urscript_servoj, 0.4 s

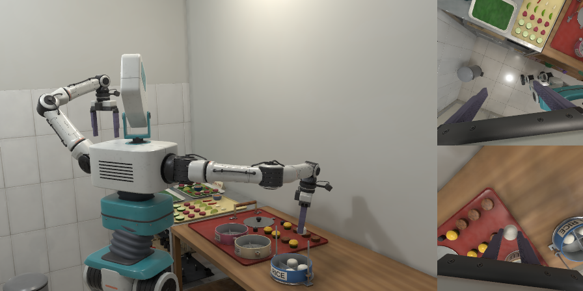R joints 80 77 -87 71 -82 86 68, 420 -553 911, -4 15 -99, -97 -26 0, 39. L joints 13 139 11 96 142 -105 12, 299 395 1285, 0 0 -100, 0 -100 0, 128. Torso joints 392. Base. Camera -1226 -1109 1568, 86 49 -17, 49 -87 -3
servoj([1.3980, 1.3505, -1.5135, 1.2462, -1.4296, 1.5084, 1.1938]) # right
rq_move(178) # right
servoj([0.2230, 2.4179, 0.1875, 1.6683, 2.4796, -1.8383, 0.2135]) # left
rq_move(0) # left
set_torso([0.392])
set_base([0.000, 0.000, 0.0000])

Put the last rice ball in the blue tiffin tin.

servoj([1.3666, 1.6791, -1.4872, 1.5799, -1.4029, 1.5111, 1.1992]) # right
rq_move(179) # right
set_base([0.000, 0.000, 0.0005])
